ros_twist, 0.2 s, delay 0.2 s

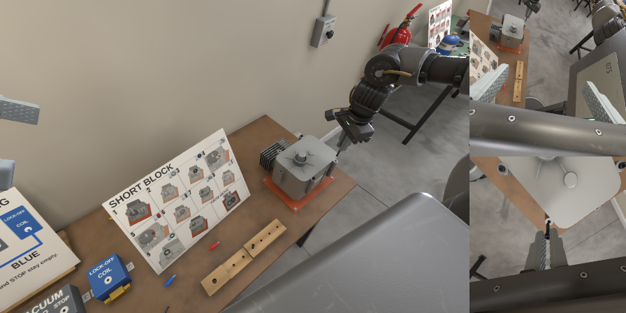R 408 -589 245, 3 -1 -100, 96 -27 3, 8. L 332 68 665, -13 -81 -56, -97 -3 26, 110. Base. Camera 118 -36 805, 57 -30 -77, -47 -88 0

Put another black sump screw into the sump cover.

right_twist: {linear: {x: 0.001, y: -0.002, z: -0.004}, angular: {x: 0.01, y: 0.00, z: 0.00}}
right_gripper: {position: 0.000}
left_twist: {linear: {x: 0.000, y: 0.000, z: 0.000}, angular: {x: 0.00, y: 0.00, z: 0.00}}
left_gripper: {position: 0.110}
cmd_vel: {linear: {x: 0.000, y: 0.000}, angular: {z: 0.00}}
